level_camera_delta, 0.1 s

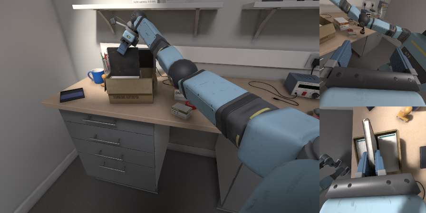R -199 156 804, -58 81 -1, -1 0 100, 14. L -344 49 245, 92 8 38, 39 -13 -91, 94. Camera 1409, 0 53 85, 100 0 0

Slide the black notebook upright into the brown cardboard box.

R500522501501500500495 L500500500
